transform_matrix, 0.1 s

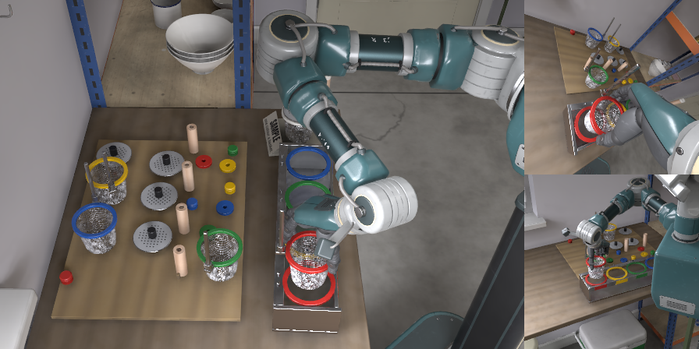R 430 -190 176, 0 0 -100, 9 -100 0, 80, tips 15 1 125, 24 96 126, 6 96 125, -10 42 56, -22 42 51. Base. Camera 915 239 1047, -45 -52 -73, -76 65 1
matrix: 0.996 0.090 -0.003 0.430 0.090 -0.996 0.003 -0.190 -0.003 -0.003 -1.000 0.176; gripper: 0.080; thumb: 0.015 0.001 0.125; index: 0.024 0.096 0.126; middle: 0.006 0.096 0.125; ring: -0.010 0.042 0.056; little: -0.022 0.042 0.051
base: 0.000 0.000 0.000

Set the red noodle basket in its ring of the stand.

matrix: 0.996 0.090 -0.003 0.431 0.090 -0.996 0.002 -0.189 -0.003 -0.002 -1.000 0.175; gripper: 0.065; thumb: 0.016 0.022 0.125; index: 0.023 0.089 0.128; middle: 0.007 0.084 0.125; ring: -0.010 0.042 0.057; little: -0.022 0.042 0.050
